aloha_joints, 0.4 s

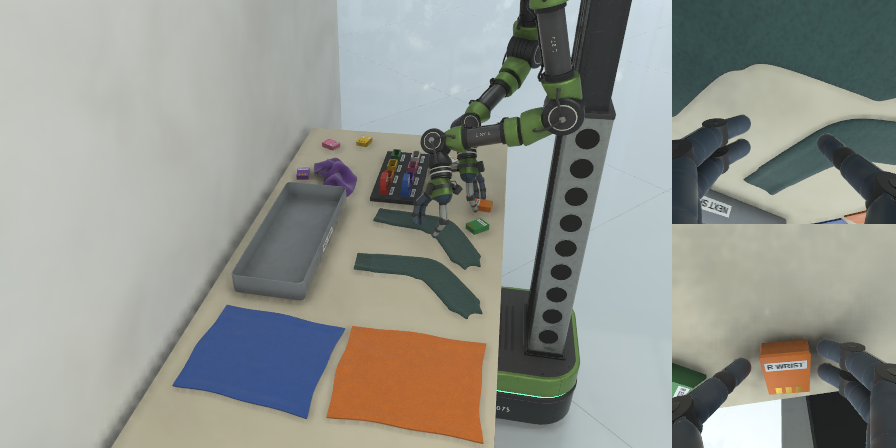R joints -57 -14 82 44 -44 135, 158 68 23, -30 4 -95, -13 -99 0, 57, tips 0 -38 145, 12 37 147, -12 37 146. L joints -6 -23 97 -38 -95 -33, 289 300 66, 23 20 -95, -66 75 0, 57, tips 0 38 145, 12 -37 147, -12 -37 146. Torso joints 828. Base. Camera 151 1810 1080, 22 -80 -55, -97 -23 -4
[-0.096, -0.407, 1.694, -0.662, -1.660, -0.568, 0.46, 0.000, 0.038, 0.145, 0.012, -0.037, 0.147, -0.012, -0.037, 0.146, -0.997, -0.247, 1.437, 0.771, -0.766, 2.358, 0.45, 0.000, -0.038, 0.145, 0.012, 0.037, 0.147, -0.012, 0.037, 0.146, 0.828, 0.000, 0.000, 0.000]

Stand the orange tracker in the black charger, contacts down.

[-0.096, -0.407, 1.693, -0.662, -1.660, -0.568, 0.46, 0.000, 0.038, 0.145, 0.012, -0.038, 0.147, -0.012, -0.036, 0.146, -1.008, -0.251, 1.434, 0.775, -0.755, 2.360, 0.41, 0.000, -0.034, 0.145, 0.012, 0.033, 0.147, -0.012, 0.033, 0.146, 0.828, 0.000, 0.000, 0.000]
